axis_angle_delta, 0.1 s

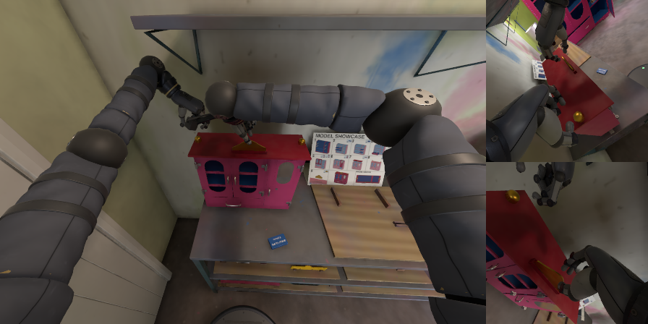R 587 -3 1258, 12 -40 -91, 99 10 9, 22, tips 15 28 124, 23 65 125, 6 65 125, -10 41 64, -22 40 58. L 664 193 1240, 0 0 -100, 10 99 0, 22, tips 17 -21 106, 17 -73 107, 7 -43 74, -10 -40 66, -22 -39 60. Base. Camera 134 2 1565, 73 2 -68, 3 -100 0

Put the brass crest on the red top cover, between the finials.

right position: -1.4 0.4 2.0; rotation: -0.61 0.76 0.20 0.1; thumb: 0.0 0.0 0.0; index: 0.0 0.1 0.0; middle: 0.0 0.0 0.0; ring: 0.0 0.0 0.1; little: 0.1 0.0 0.1
left position: 0.0 0.0 0.0; thumb: 0.0 0.0 0.0; index: -0.1 0.0 0.0; middle: 0.0 0.0 0.0; ring: 0.0 0.0 0.0; little: 0.0 0.0 0.0
